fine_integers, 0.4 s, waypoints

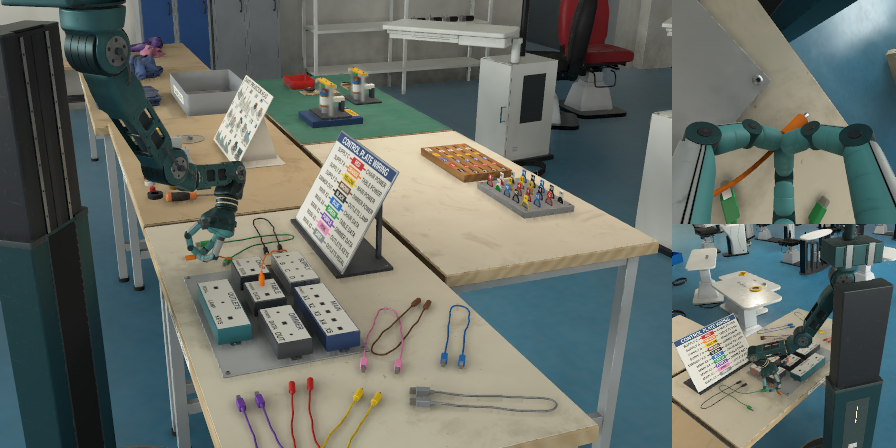R 122 305 861, -53 -22 -82, -71 64 29, 1, tips 0 -10 136, 5 3 134, -10 5 137. Base. Camera 987 -1486 1744, -24 90 -37, 97 26 0
12194,30521,86085,11239,-22725,-551,131,0,-1046,13599,469,271,13414,-953,550,13688,0,0,0

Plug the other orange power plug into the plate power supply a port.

12686,34697,86777,6377,-24522,-4077,0,0,-562,13353,137,52,13142,-209,83,13114,6,0,-1
